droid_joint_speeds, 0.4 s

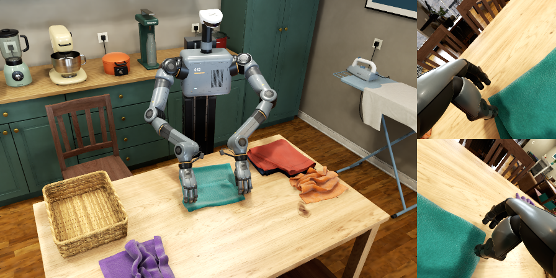R joints 34 29 -34 73 22 -58 35, 702 -216 821, -1 -1 -100, 100 0 -1, 48, tips 17 15 123, 26 78 125, 6 79 125, -15 79 121. L joints 65 28 -86 70 35 -52 79, 696 27 824, 1 0 -100, -100 0 -1, 48, tips 17 -14 124, 26 -78 125, 6 -79 125, -15 -79 121. Torso joints 677. Base. Camera 1930 -471 1915, -82 22 -53, 24 97 3

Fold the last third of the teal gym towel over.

[0.12, -0.09, -0.06, -0.31, 0.11, 0.10, -0.14, 0.50, 0.000, 0.000, 0.000, 0.000, 0.000, 0.000, 0.000, 0.000, 0.000, 0.000, 0.000, 0.000, -0.04, -0.15, -0.01, -0.25, 0.10, 0.05, -0.07, 0.50, 0.000, 0.000, 0.000, 0.000, 0.000, 0.000, 0.000, 0.000, 0.000, 0.000, 0.000, 0.000, 0.000, 0.000, 0.000, 0.000]
